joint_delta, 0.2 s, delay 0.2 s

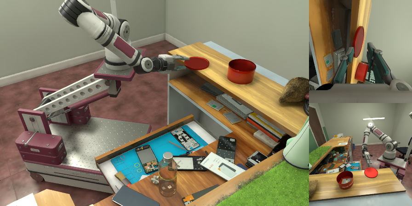R joints 101 55 57 137 52 37 -67, 650 -91 328, 62 73 -27, 8 29 95, 37. Torso joints 385. Camera 786 -1296 980, -19 78 -60, 98 22 -2

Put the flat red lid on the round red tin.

R533562489525555473479500
